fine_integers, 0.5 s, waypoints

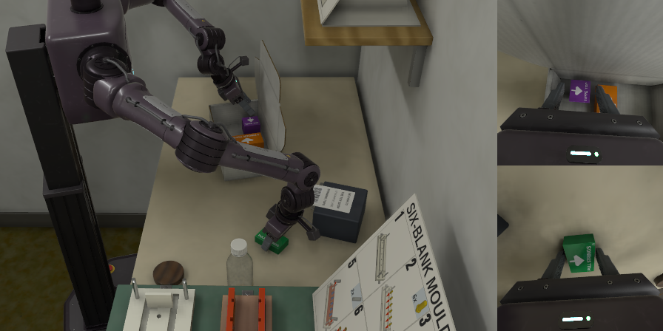R 436 -371 18, -21 27 -94, -79 -62 0, 58. L 497 144 110, 56 -2 -83, -5 -100 0, 58. Base. Camera 131 -1415 1174, 17 75 -64, 97 -24 -2
43619,-37150,1838,-26551,12972,4721,5772,49678,14430,10992,29915,-689,9175,5832,0,0,0

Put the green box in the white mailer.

43660,-37211,1933,-26536,12950,4704,5176,49674,14446,11821,29936,-681,9167,5832,0,-2,3
